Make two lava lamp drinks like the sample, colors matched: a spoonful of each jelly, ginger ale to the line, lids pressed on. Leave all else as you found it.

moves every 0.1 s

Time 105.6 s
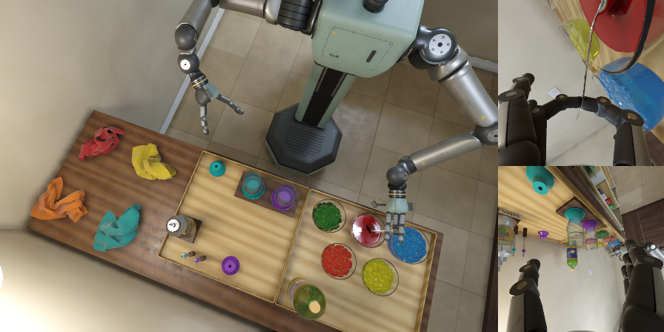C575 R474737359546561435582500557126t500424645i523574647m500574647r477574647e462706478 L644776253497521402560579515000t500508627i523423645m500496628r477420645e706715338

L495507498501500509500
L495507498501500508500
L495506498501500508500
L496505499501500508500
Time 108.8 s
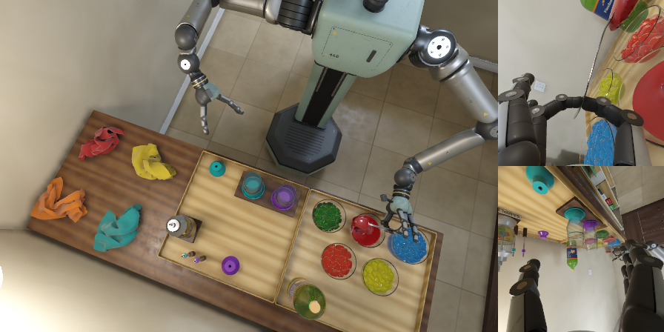C575 R474737359546561435582500557126t500424645i523574647m500574647r477574647e462706478 L630765255463499407468594512000t500508627i523423645m500496628r477422645e711718344

L436484511502513501500e486498485
L437484511502512500500e484498484
L438484511501512500500e482499483
L438483511501513500500e481498483
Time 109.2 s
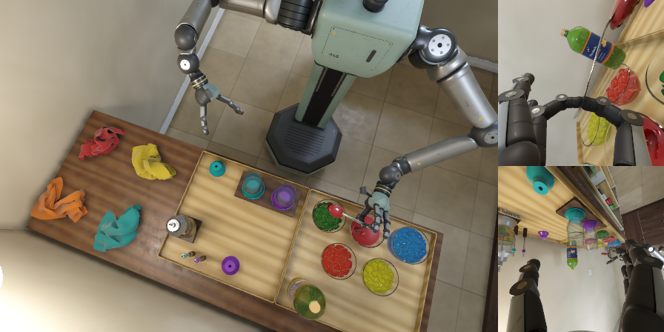C575 R474737359546561435582500557126t500424645i523574647m500574647r477574647e462705478 L603758260447501415471594519000t500508627i523423645m500496628r477422645e703717337

L436483511501513500500e478498482
L438483510501512500500e475498481
L438484510501512500500e473497481
L441482510501512499500e473495482
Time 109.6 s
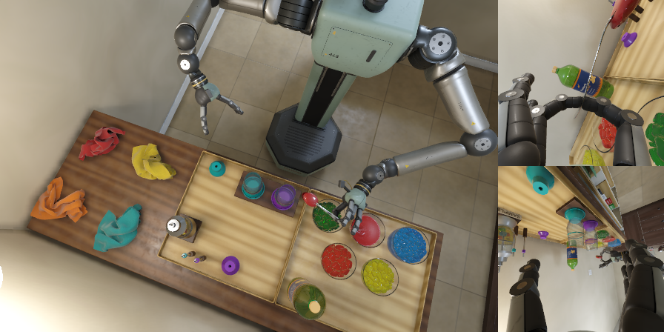C575 R474737359546561435582500557126t500424645i523574647m500574647r477574647e462705478 L574751265433502426475593526000t500508627i523423645m500496628r477422645e693716329

L444479509498512497500e472492482
L460473508489509488500e480484485
L474464507478506478500e488476488
L485459509470503472500e494471491
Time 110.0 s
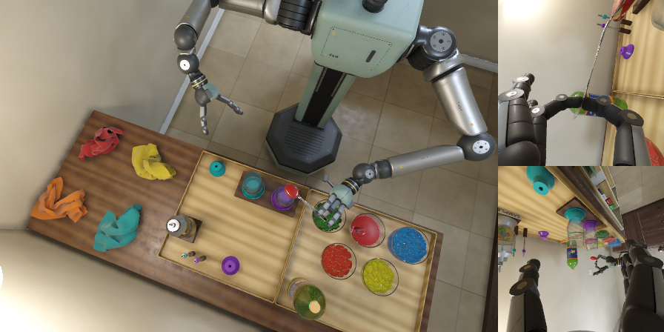C575 R474737359546561435582500557126t500424645i523574647m500574647r477574647e462706478 L558738269425503434500600504000t500508627i523423645m500496628r477422645e684710323

L486458514466502468500e492470491
L482464519465502467500e488471491
L476471524464503466500e480470490
L470482528466504466500
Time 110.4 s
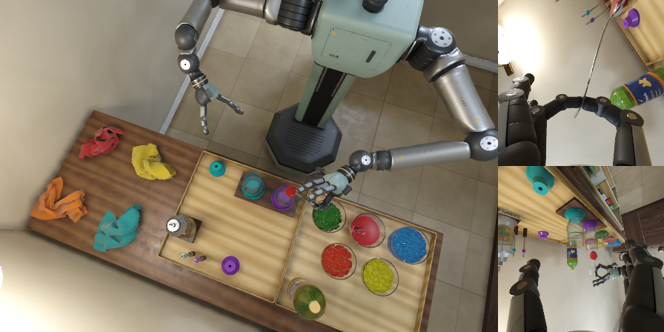C575 R474737359546561435582500557126t500424645i523574647m500574647r477574647e462706478 L549724278424503435544576453000t500508627i523423645m500496628r477422645e679697319

L467488532466504466500
L467496533467503466500e459477490
L467501533468502466500e452474491
L468506532470501467500e447475495
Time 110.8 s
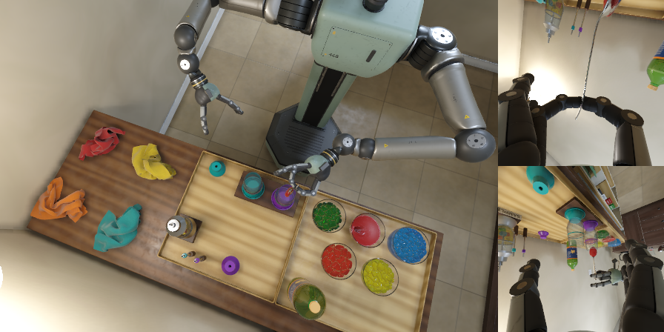C575 R474737359546561435582500557126t500424645i523574647m500574647r477574647e462705478 L534724292425509435566516426000t500508627i523423645m500496628r477422645e661686315

L471512530471500469500e444479498
L479511522478500476500e455485502
L487514515486500484500e466491503
L496537508493499492500
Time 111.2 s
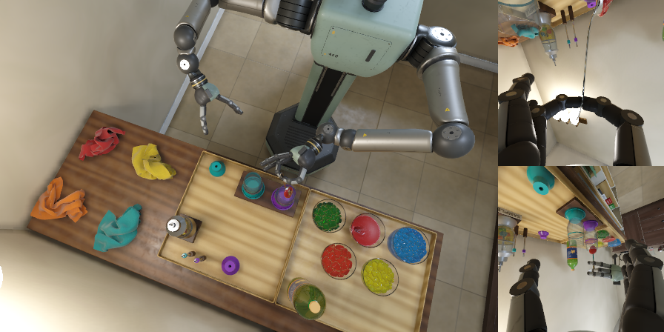C575 R474737359546561435582500557126t500424645i523574647m500574647r477574647e462705478 L525731301428511432564473428000t500508627i523423645m500496628r477422645e641678316

L502546505497500498500e460512504
L509476507495502505500
L514405511492504510500
L507460506497501504500e511479502
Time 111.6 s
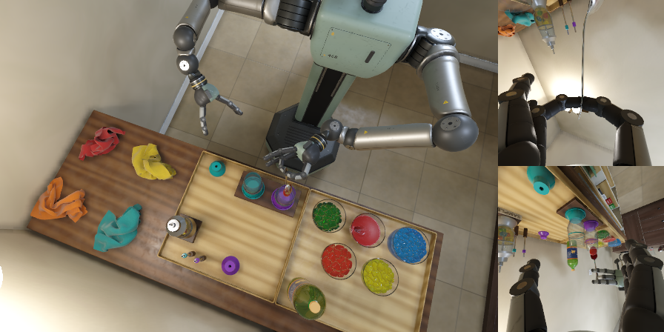C575 R473737359546561435582500557126t500424645i523574647m500574647r477574647e462706478 L528717303426501433564473428000t500508627i523423645m500496628r477422645e637669319

L496570496506497494500
L494550495504499496500
L505445504495502506500e514468505
L508433507494502506500e517460506
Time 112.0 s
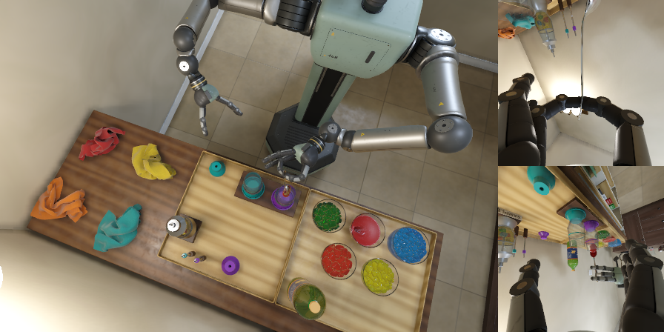C575 R473738358546561435582499557126t500424645i523574647m500574647r477574647e462705478 L527718302426501433564473429000t500508627i523423645m500496628r477422645e635670319

L501535502503499496500e492524497
L495575496506497493500
L502489501499501501500
L509423507494503507500e525456507
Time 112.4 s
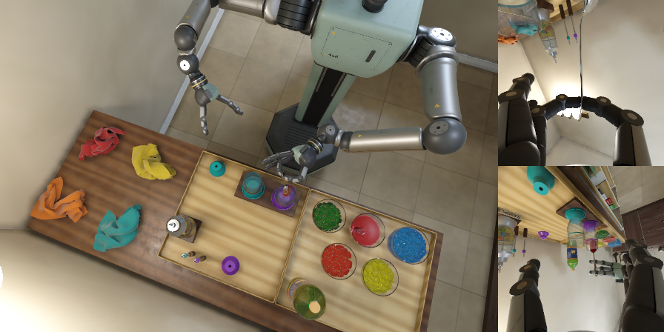C575 R473738359546561435582499557126t500424645i523574647m500574647r477574647e462705478 L527723302426503433564472428000t500508627i523423645m500496628r477422645e633674318

L504489504499500501500e502495501
L495580497507497493500e478551493
L498534497503499497500
L508429505494503506500
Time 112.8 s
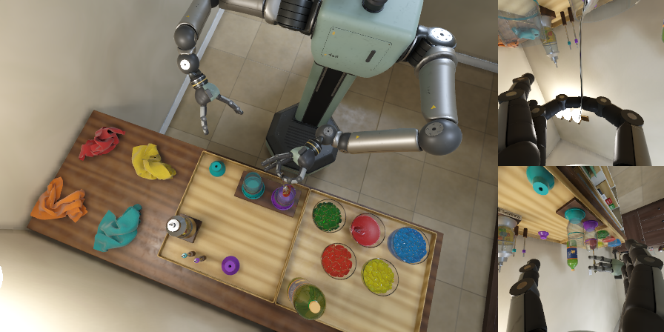C575 R474737359546561435582500557126t500424645i523574647m500574647r477574647e462706478 L526735302427508432564472428000t500508627i523423645m500496628r477422645e632677318

L507448506495502504500e515471503
L498559499505498495500e481536495
L491583493508497492500
L492514494504498495500
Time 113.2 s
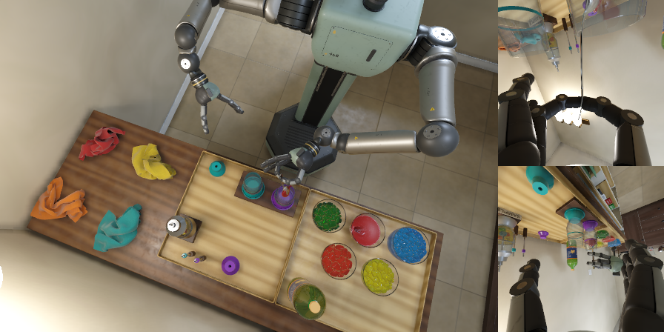C575 R474737359546561435582500557126t500424645i523574647m500574647r477574647e462706479 L525739301428511431564472428000t500508627i523423645m500496628r477422645e632680317

L499463497
L505470502
hold
L501499502
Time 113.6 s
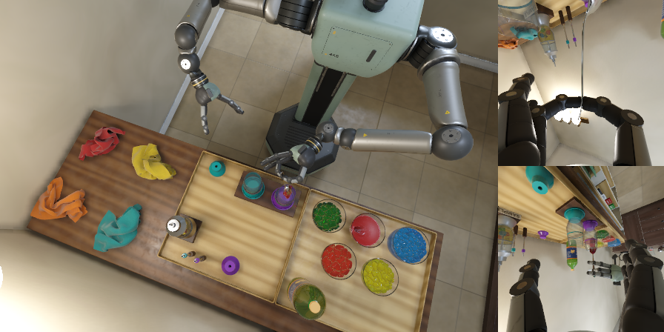C575 R474737360546561435582500557126t500424645i523574647m500574647r477574647e462706479 L526729301428511431564472429000t500508627i523423645m500496628r477422645e642681315

hold
hold
hold
hold
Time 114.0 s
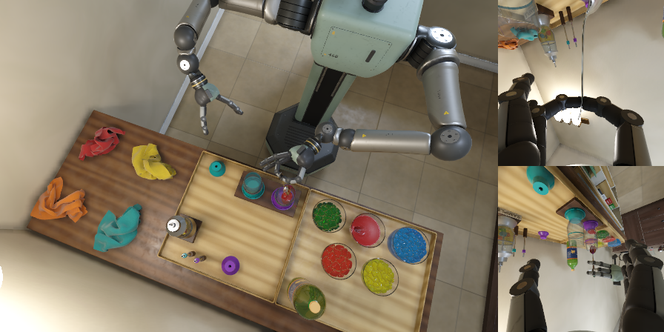C575 R474737359546561435582500557126t500424645i523574647m500574647r477574647e462705478 L525729301428512431564472429000t500508627i523423645m500496628r477422645e642682315

hold
hold
L507495495506500506500
L514490488513500514500
